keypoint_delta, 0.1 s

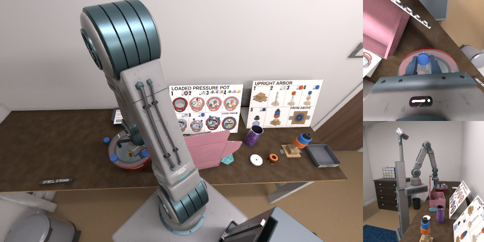R -166 664 353, -1 100 1, -66 1 -76, 31. Base. Head -47 50. Camera 821, 1 77 64, 100 -1 0

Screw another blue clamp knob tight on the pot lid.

R500501501505501475495500524 B500500500
